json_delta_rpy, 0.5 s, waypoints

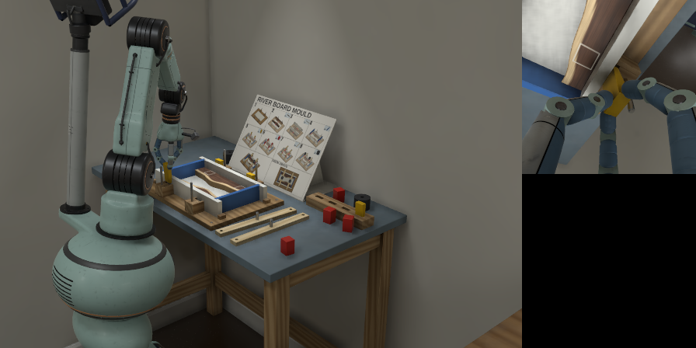R 277 271 126, -6 8 -100, -100 1 6, 16, tips 0 -4 145, 21 11 146, -19 10 145. Base. Camera -866 -1520 931, 61 70 -37, 75 -66 0

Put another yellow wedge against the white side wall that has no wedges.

{"arm": {"position": {"x": 0.8, "y": -1.0, "z": -6.8}, "rotation": {"roll": 0.0, "pitch": 0.1, "yaw": 0.5}, "grip": 0.01, "thumb": {"thumb_x": 0.0, "thumb_y": 13.0, "thumb_z": -8.0}, "index": {"index_x": -26.8, "index_y": -13.1, "index_z": -15.9}, "middle": {"middle_x": 26.9, "middle_y": -12.1, "middle_z": -16.0}}}
